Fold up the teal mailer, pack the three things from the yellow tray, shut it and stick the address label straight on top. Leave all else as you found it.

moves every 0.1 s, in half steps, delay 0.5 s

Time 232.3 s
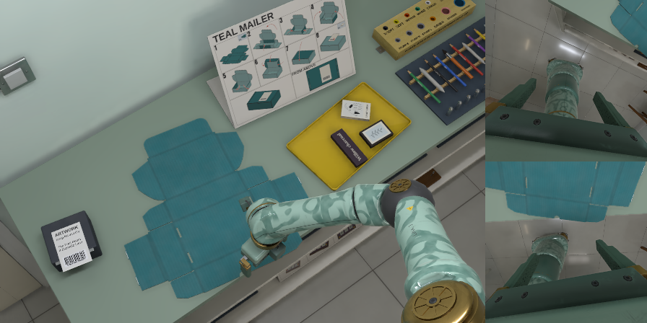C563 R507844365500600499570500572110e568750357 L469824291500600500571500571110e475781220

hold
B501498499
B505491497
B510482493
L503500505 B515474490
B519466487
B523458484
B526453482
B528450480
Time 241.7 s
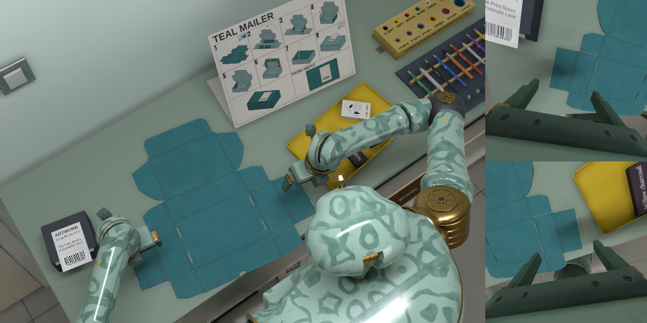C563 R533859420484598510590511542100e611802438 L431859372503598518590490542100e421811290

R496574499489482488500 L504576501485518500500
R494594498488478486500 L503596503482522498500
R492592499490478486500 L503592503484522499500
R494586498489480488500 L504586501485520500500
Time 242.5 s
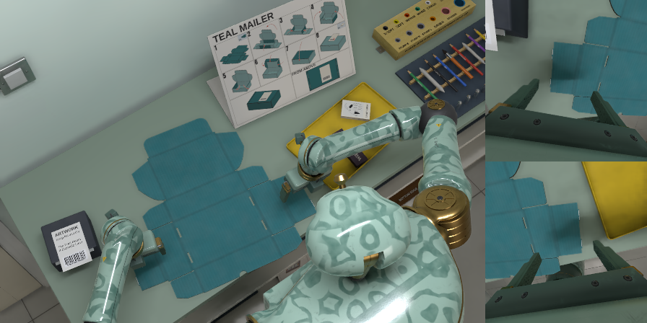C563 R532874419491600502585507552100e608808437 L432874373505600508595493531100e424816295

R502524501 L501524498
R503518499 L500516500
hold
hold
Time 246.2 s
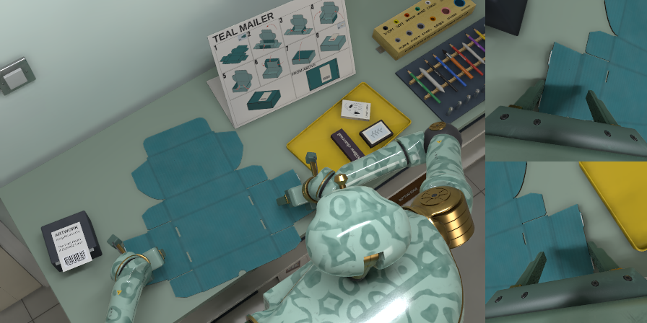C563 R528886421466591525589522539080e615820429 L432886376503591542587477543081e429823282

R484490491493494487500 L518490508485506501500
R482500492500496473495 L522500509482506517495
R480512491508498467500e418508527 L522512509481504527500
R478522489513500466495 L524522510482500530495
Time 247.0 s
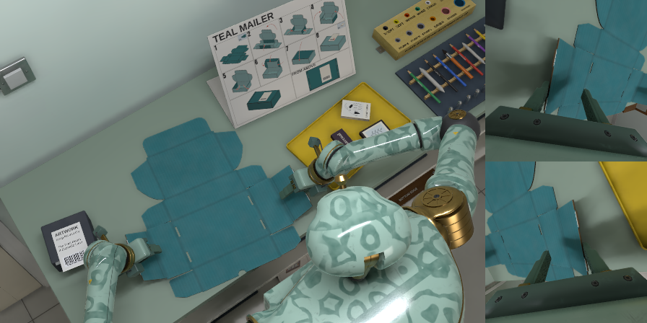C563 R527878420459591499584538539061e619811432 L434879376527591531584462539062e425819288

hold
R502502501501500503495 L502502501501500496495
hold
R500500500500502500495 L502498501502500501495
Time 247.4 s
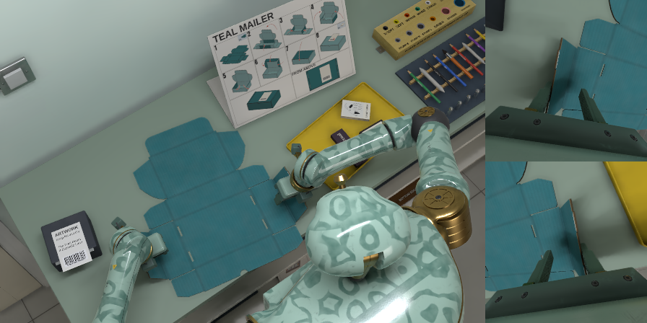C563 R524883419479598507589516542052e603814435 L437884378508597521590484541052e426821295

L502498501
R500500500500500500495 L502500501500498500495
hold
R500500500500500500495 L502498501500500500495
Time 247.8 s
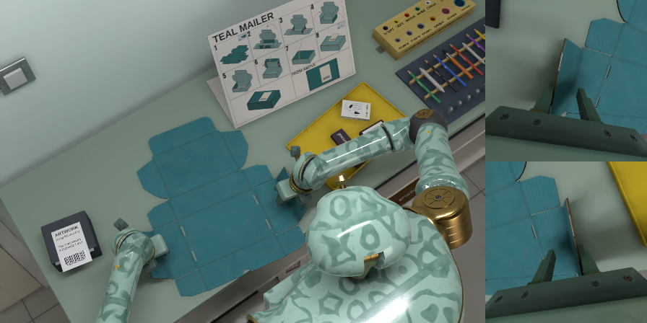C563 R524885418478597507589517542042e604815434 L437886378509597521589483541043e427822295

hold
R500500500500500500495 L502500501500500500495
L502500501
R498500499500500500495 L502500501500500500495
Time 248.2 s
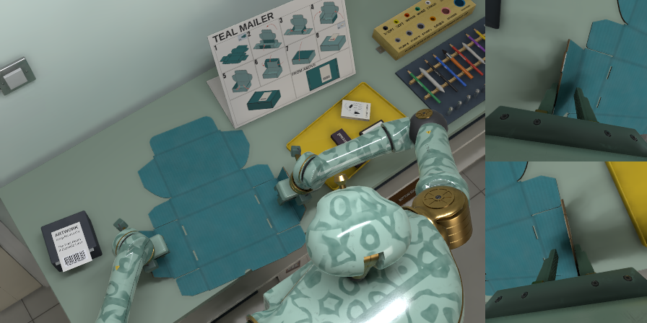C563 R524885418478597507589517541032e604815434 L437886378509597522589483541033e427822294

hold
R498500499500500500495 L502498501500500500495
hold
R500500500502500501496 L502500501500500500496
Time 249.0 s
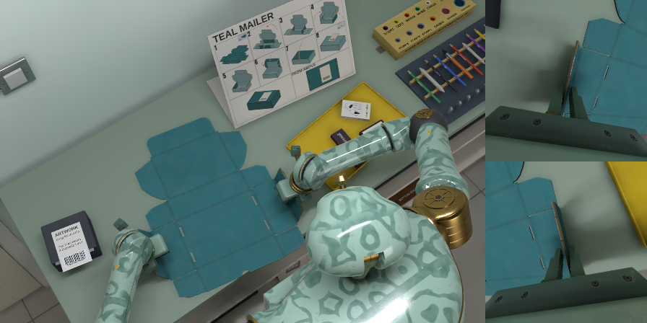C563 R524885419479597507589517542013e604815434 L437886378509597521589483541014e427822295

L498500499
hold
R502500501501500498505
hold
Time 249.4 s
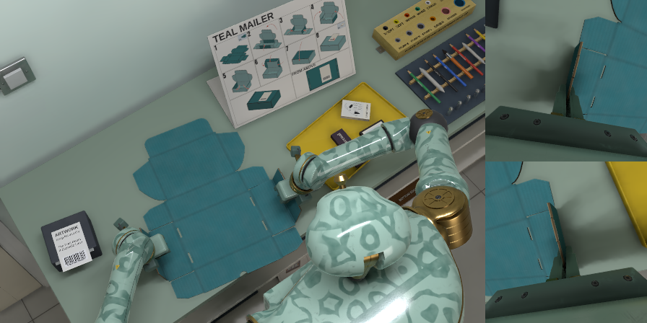C563 R524885418478597507589517542003e604815434 L438886378509597521589483541004e427822295

L499500497499500502505
hold
hold
hold
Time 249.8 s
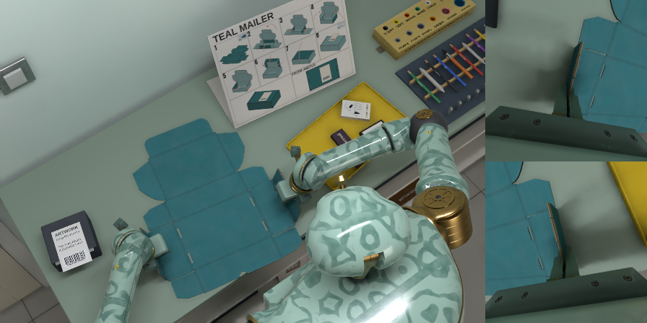C563 R524885418478597507589518542002e604815434 L438886378510597522589482541002e427822295

L498500499
hold
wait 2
R501500503 L501500498499498502500
R501498504500498500500 L501500496
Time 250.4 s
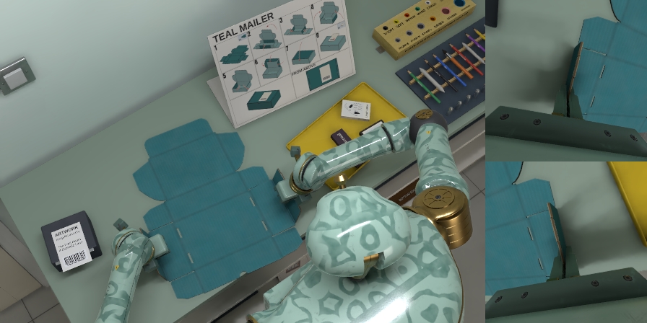C563 R524885418478597507589517542002e604815434 L438886378510597522589482541002e427822294

R501498509500496500500 L504500493499496502500
R501498511501496498500 L507500492499494502500
R500500515501494498500 L509500492499492502500
R500500519501492498500 L509500492499492502500
R501500523501492498500 L512500495499490502500
R502498526501492498500 L514500496499490502500
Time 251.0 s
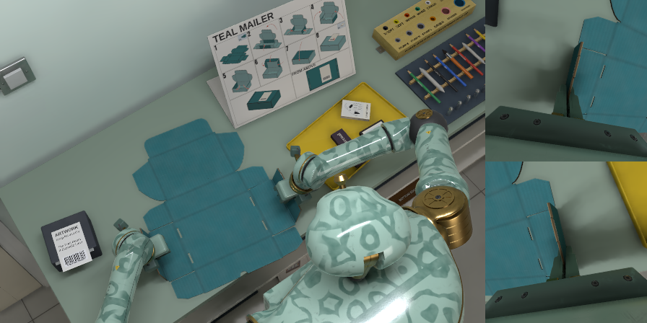C563 R524885419477597507589518543002e604815434 L438886378510597522589482542002e427822294

R502498526501492498500 L515500499499490502500
R504498527502492501500 L515498499501490503500
R508492521515494507500 L516492497513492511500
R510484516529494515500 L516482495527492521500
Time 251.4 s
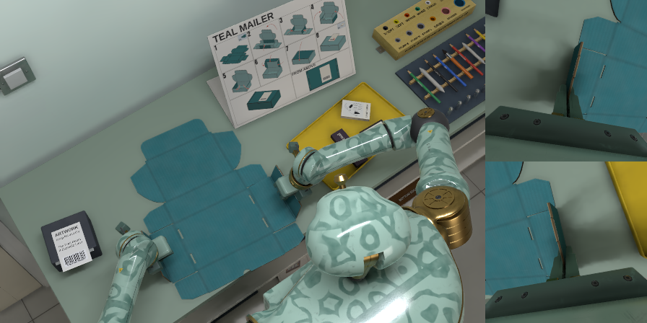C563 R523885422477597505586518547002e605814435 L440886376509597522587482546002e427822293

R513476504541496523500 L516476488539494529500
R516474497545498529500 L516474484544496533500
R516476488549498530500 L512476481548498534500
R516476484549500530500 L510478480548498534500
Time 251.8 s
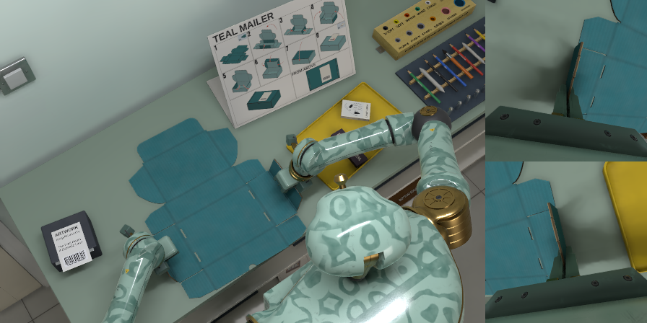C563 R523885427476597504583518553002e606812435 L443886376507597523583482552002e427823293

R517478478549500530500e539536464 L511480478547498536500
R517482478549500532500e533536462 L511484478547498536500
R517486478545500529500 L511488478544498533500
R517490478540500525500 L511492478540496527500
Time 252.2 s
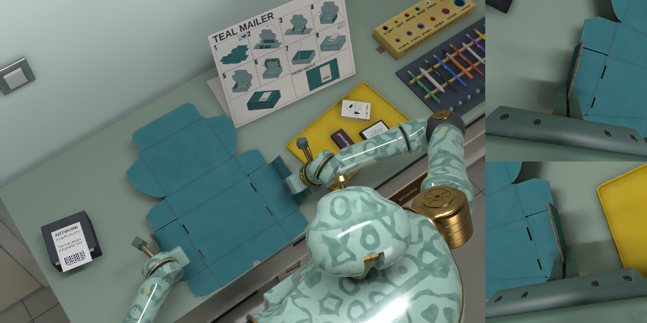C563 R525881428461589526578517560002e615814432 L447881374490589545584483551002e429823281

R512494483528500517500 L509496484527496519500
R507498490515500507500 L503500490513498511500
R499500504497500495500 L495504503496498499500
R493506515481500486500 L488508511481498488500
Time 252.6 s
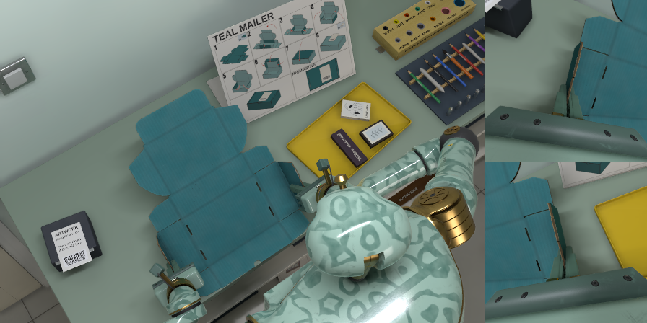C563 R528876424443564552575514565002e623821425 L450876370473564572588486546002e435825267

R487510521468500475500e481470532 L483512520467496477500
R486514525458502468500e470464541 L480518523457496472500
R483520526453502464500e463460543 L479524525451498468500
R483524526449502463500e455460542 L480528523448498465500
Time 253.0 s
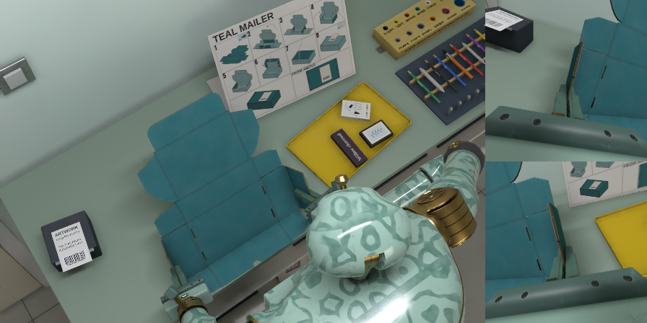C563 R531875421436544563573511567002e626826419 L452875367465545582590490543002e441827260

R486524525449502463500e449462541 L483530522448498465500
R487526521448502465500e445468535 L486532519448498467500
R489522515455502469500 L487530515455498471500
R492518512466502475500 L491524510465498478500
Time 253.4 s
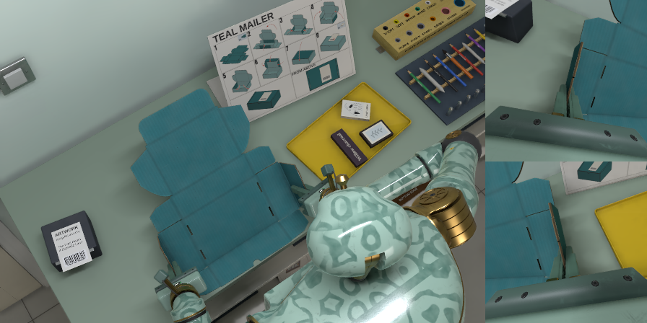C563 R528877424444566550575514565002e623821425 L450877370473566570588486546002e435825267

R496512507480502485500 L496516505477498486500
R499506504490502493511 L497510503489500494511
R500502500 L499504502496500499500
L502500501
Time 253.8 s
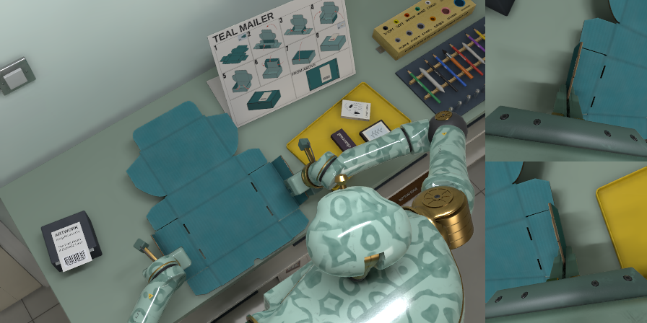C563 R525882429465591520579517559002e613813433 L447882375494591541584482552002e429824284

hold
R498500499504500501500 L500500500502498501500
R497500503516502509500 L496500505515496511500
R495498509529506520500 L495498509529494522500
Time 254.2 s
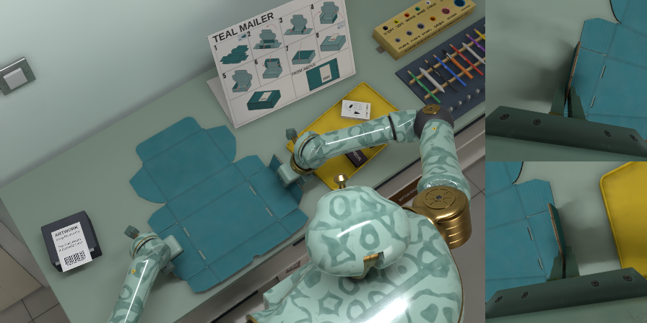C563 R524885431477597503581518556013e606811435 L445886376505597523581482555013e429824293

R495496509538508527500 L496496507538492527500
R495494509540508527500 L494494506540490527500
R495494509540508527500 L493494508542490528500
R495494509538508527496 L493494508538492525496
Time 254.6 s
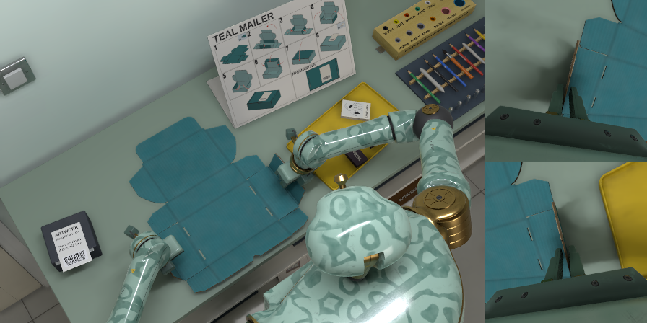C563 R524885431477597504581517556013e606811435 L445886377505597523581482556013e429825293

R497494503526506519500 L499496504524496516500
R500498500510502507497 L499500502510498507497
R499500502
R499500502501502498497 L497506501501500503497
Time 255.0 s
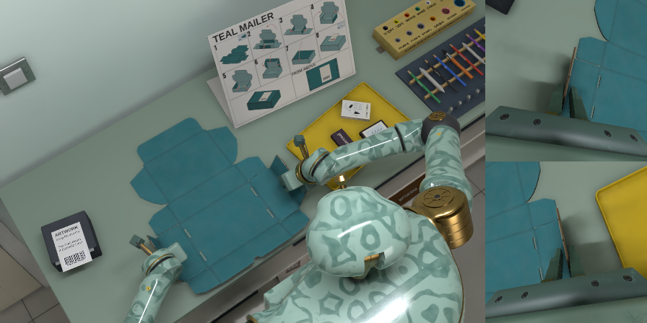C563 R523885433463589527581517556013e612816432 L444885378488588545581483556013e431827284

R499500502
hold
R501500503502500501505 L498506499501498503505
hold
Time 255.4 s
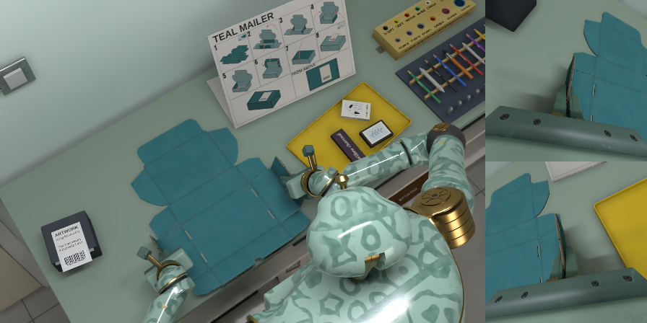C563 R522884434453577544581518556003e615821428 L443884379476577559581482556003e435830279

hold
R500500500
hold
hold
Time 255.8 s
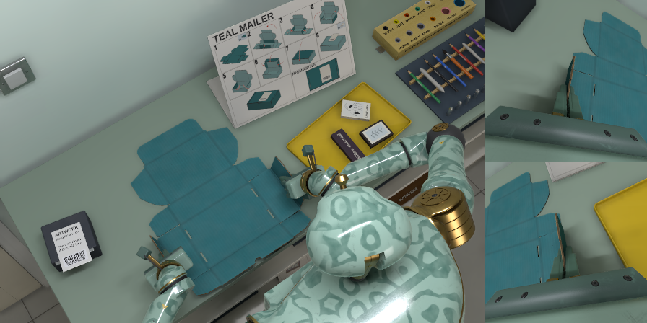C563 R522884434453577544581517556002e615821428 L443884379477577560581482555002e435830279

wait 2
R503494499492502493500e494486511 L499496496490498497500
R508488496481502486500 L502488492480498490500
R511482493467502477500 L506480489467498479500
R512478489457502470500 L506474487457500472500
R510476488450502465500 L506474489449500469500
R507478490445502462500 L506476489444500465500
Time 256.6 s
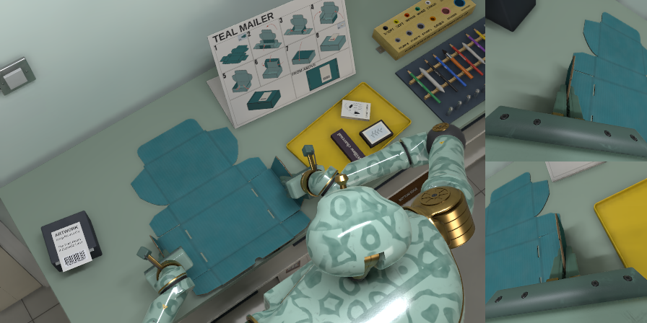C563 R522884434453577544581517556002e615821428 L444884379477577560581482555002e435830279

R507482492442502458500 L505478491441500462500
R507484492440502458500 L502480492439500460500
R504488493440502458500 L501486496439502460500
R504492495442502458500 L501490496441502462500
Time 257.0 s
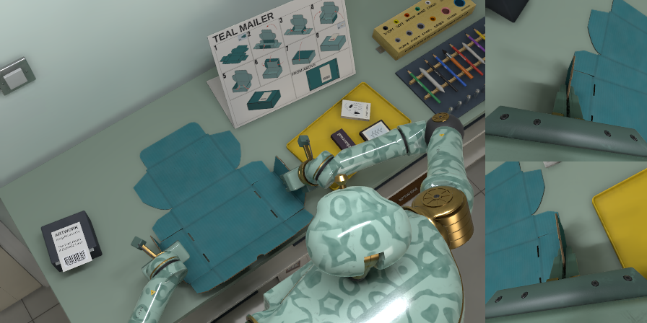C563 R524880432464590526583518553002e612814433 L445880378488590543579482559002e431826285

R504498495444500459500 L503496499443502463500
R504502495447500462500 L503500499446502464500
R502504494457500470500 L503502499457500472500
R502506494471500478500 L501502498471500480500
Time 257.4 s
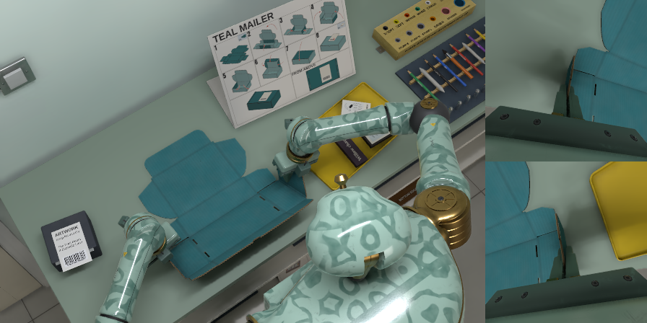C563 R525876430490599488587515546002e602807438 L446875376513599504574487565002e427821302

R502504494490500491500 L503502497490500493500
R501500496510500503500 L503498499508500507500
R503498499532500519500 L501496498529500520500
R499496502547500530500 L501494498547498532500e468520404
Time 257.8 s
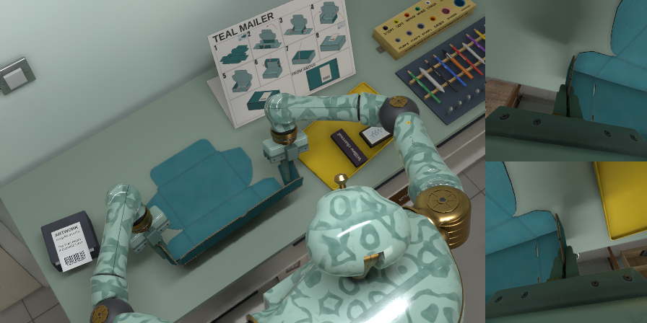C563 R526876430516585450591508541002e583806438 L446875376539585465573495568002e429815324

R499500502556500535500 L501498498556498537500
R499502504559500538500 L498502499559500540500
R498508506561500538500 L497510501561500540500
R497512510561500538500 L495516503561500540500
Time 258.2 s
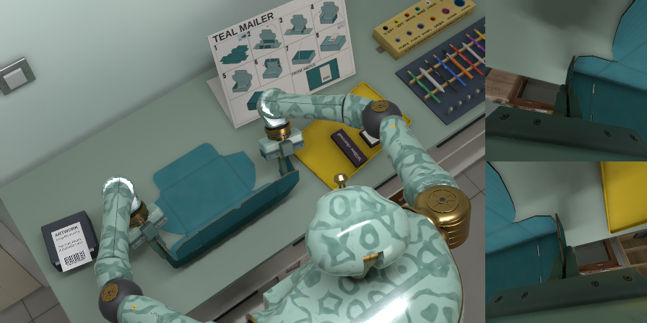C563 R525876430521579442591505541002e577807436 L446875376544579457573498569002e432814330

R497518510561500538500 L494520505559500540500
R494522511559500538500 L492526506556500541500
R494524513556500535500 L491528508553500538500
R494524513549500530500 L491528510548500534500
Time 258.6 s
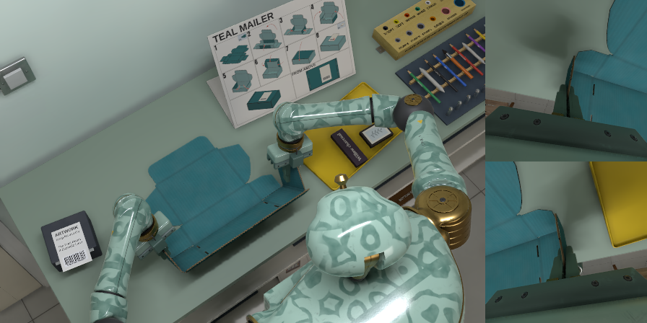C563 R525876430499597476589512544002e596805439 L446875376521597491574490567002e427818309

R494522513539500523500 L493526508536500526500
R497518510527500515500 L494522506526500519500
R498512506514500509500 L497514503513500511500
hold
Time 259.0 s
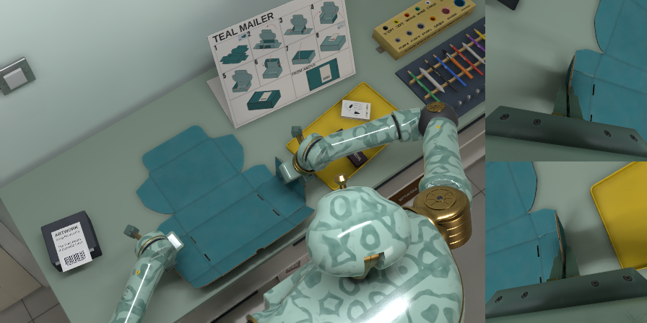C563 R524879432471594518584517551002e609810435 L445878377493594533577484561002e429824289

hold
R499500502503502499500
hold
hold
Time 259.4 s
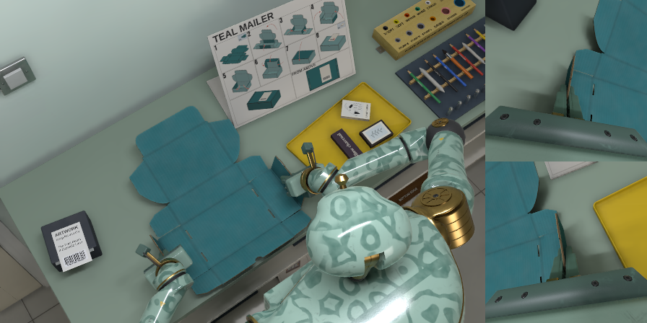C563 R523883434454578542581517556002e614819429 L444883379477578559581482556002e434829279

R506498506502502501540 L498506499499498502490
R510492509501502498540
R512468508492500487540
R507442498482500477540e484454531
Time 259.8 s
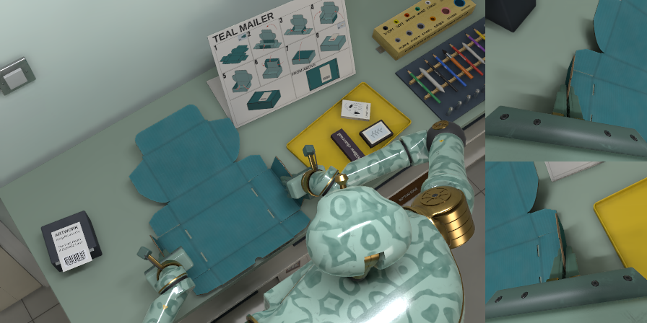C563 R523884434453577544581517556002e615819429 L444883379477577560581482555002e435829278

R504430495479498472540
R501432490478498470519
R484446476476498469500
R463468457478498470492
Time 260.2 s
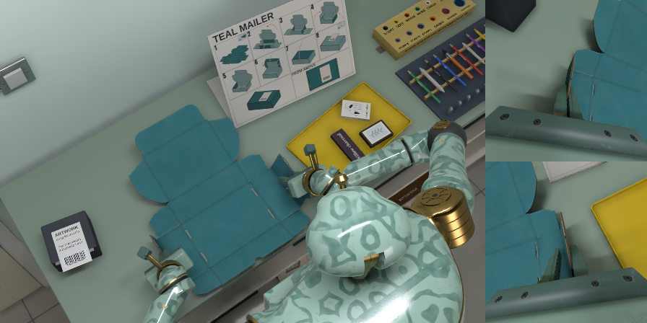C563 R524883435454577544581517556036e616819429 L444883379476577560581482556002e435830278

R441490441477498472500
R429506433479498474492
R420522441479498479500
R416536454482500484500
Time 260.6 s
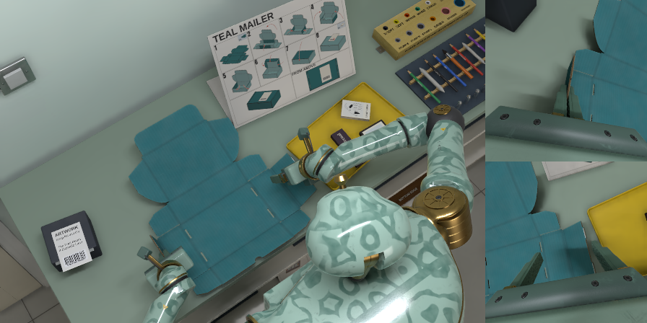C563 R525871434468589532583510555094e611809435 L444883379476577560581482556002e435830278

R416546467483500486500
R424554474485500489500
R452568485
R481578494496500501500
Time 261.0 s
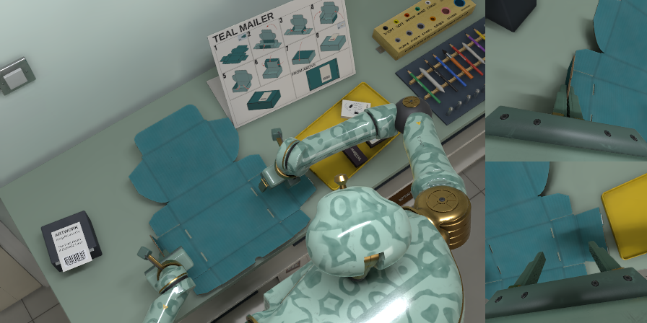C563 R514868423487598517583502555084e590807438 L444883379476577560581482556002e435830278

R498564499
R500542500
R499528502
R501524503
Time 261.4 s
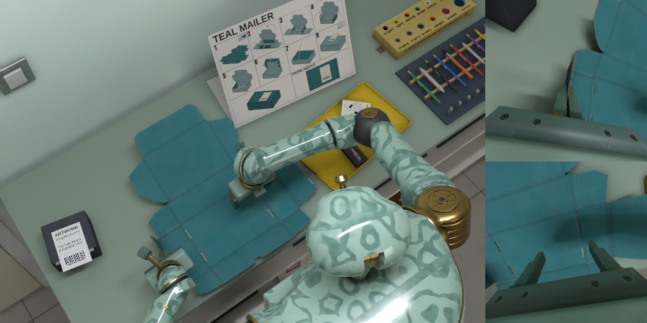C563 R497877415498600505583499555084e567811432 L444883379476577560581482556002e435830278

R502520501
R502524501 L498504499499500502540
L493504496499500502540
R504524501501500498500 L489496494500500500540
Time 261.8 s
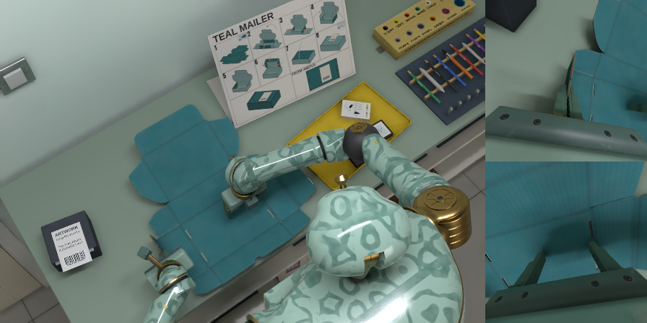C563 R495890414499600502583500555084e565819427 L444883379476577560581482556002e435830278

L492466493493502496540
L501436490484504491537
L508424488481506488500
L514428483481506486500
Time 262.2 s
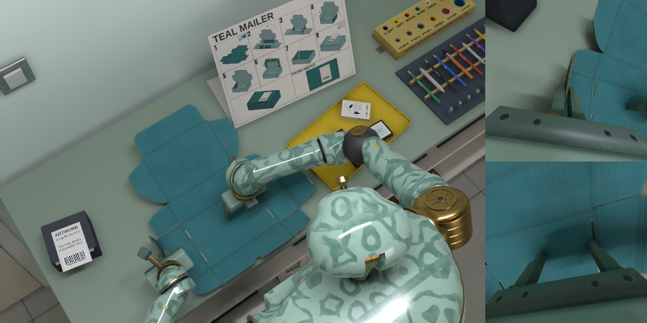C563 R494892414498600503583500556083e565820426 L444883379476577559581482556023e435830279

L531450470486506483500
L546476454491506482500
L561498440495506482500
L569510434498504479460
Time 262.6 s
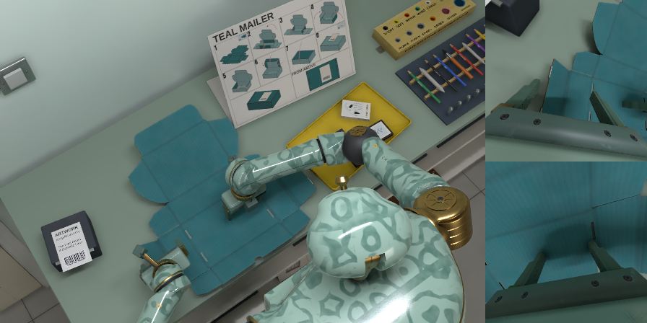C563 R494892414498600503583500556083e564820426 L443877377479580556581482556100e431825278

L576518438498504479460
L579524450500504479460
L583530470500504479460
L588536488500504479460
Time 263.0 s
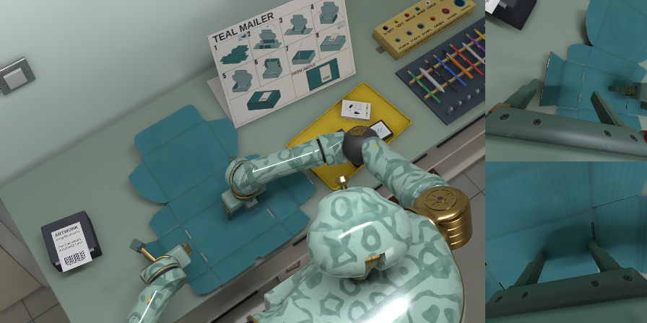C563 R494892414498600502583500556083e564820426 L449866370490587549581479554100e427818277

L591540504500504481473
L591544512500504481500
L588542515499504483500
L579538515500504485500
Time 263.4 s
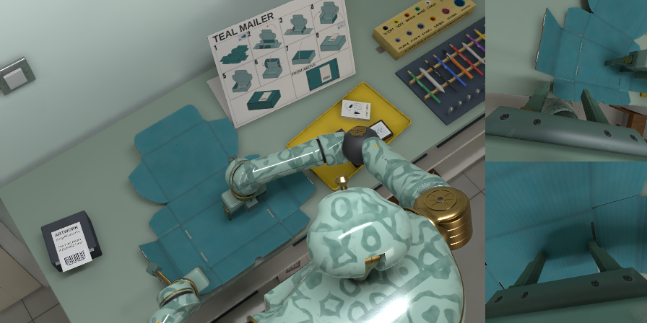C563 R494892414498600502583500556083e564820426 L465869358504587549579467552058e429815267

L554524509499502489500
L526512504500502494500
hold
hold
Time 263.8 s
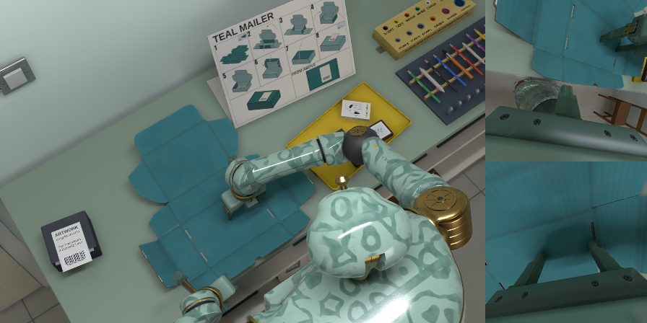C563 R494892414498600502583500556083e564820426 L484877357518585549575456549000e436827269

hold
hold
hold
L496500505
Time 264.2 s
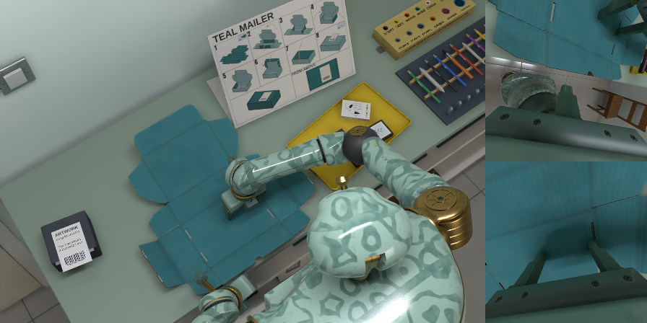C563 R494892414498600502583500556083e564820426 L496882359525584548572450548000e442835272

hold
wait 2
L495526517500496500500
L489548534
L482538538497496501500
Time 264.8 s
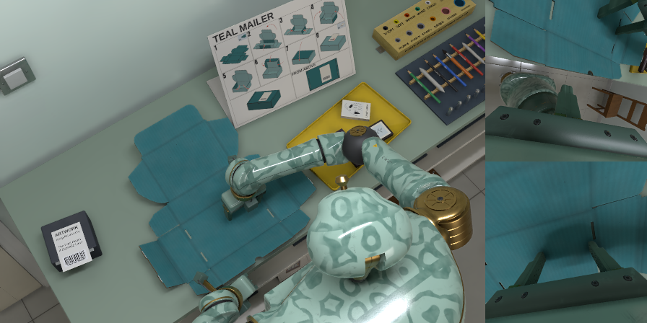C563 R494892414498600502583500556083e564820426 L496882359526584549572450548000e442835272

L478508535
L478484531497500503500
L478470529496500507500
L472464535494498511500e484496545
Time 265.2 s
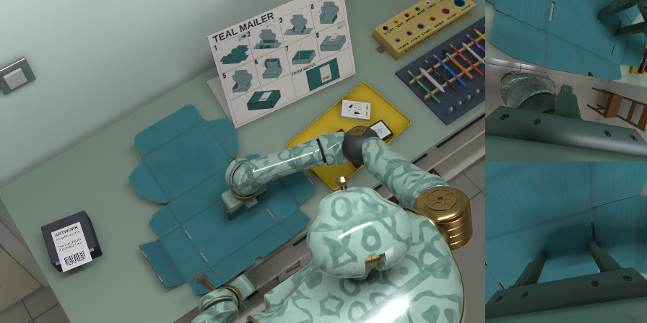C563 R494892414498600503583500556083e564820426 L495884360525583549572450548000e443836273

L467466544494498511500
L462476553494500511500
L460486561493500510500
L464498566
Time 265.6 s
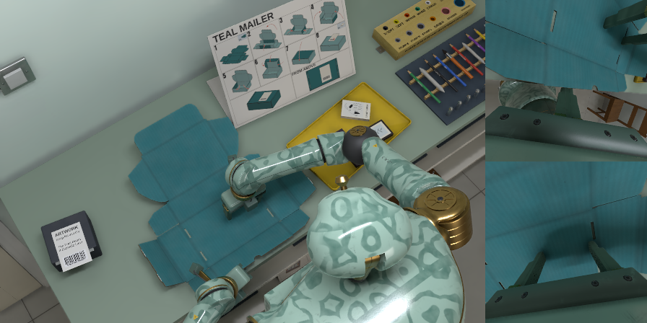C563 R494891415498600503583500555083e564820426 L492888366524585548572451550000e443838278

L471510566
L471526558
L474532542
L494506506
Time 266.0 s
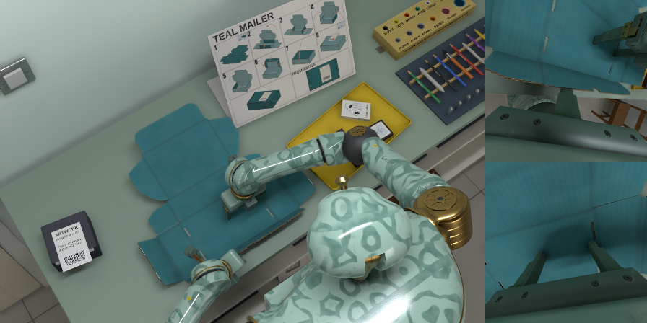C563 R494892415498600503584500555083e564820426 L486881374518588544575459552000e440837288

L512478475
L522476450
L524486436
L531498428503500497500
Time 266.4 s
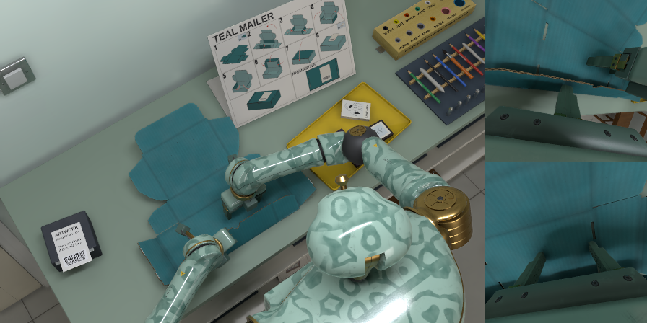C563 R494892415498600503584500555083e564820426 L480883386516590542576462553000e440838299

L529506427505500497500
L493514431504498501500
L449518436503496509500
L427520439502496513500
